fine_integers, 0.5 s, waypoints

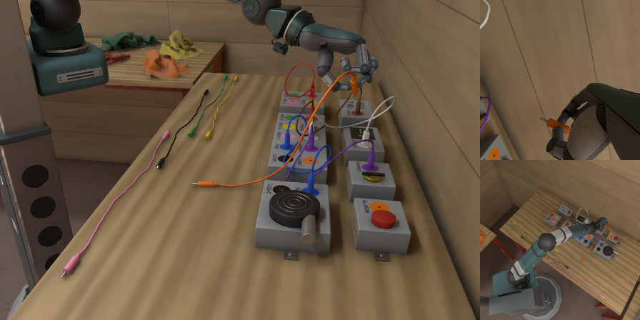R 342 -714 232, -12 -61 -78, 73 -59 35, 0, tips 18 37 106, 18 58 107, 7 45 62. Base. Camera -281 -1176 481, 55 70 -46, 79 -62 0
34212,-71396,23178,23488,9687,-4905,0,1837,3687,10572,1841,5793,10724,657,4513,6237,0,0,0

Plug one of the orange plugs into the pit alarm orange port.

31832,-80852,16717,20181,11943,-9775,2,1921,4461,10173,1943,5118,10392,655,4515,6227,1,0,2
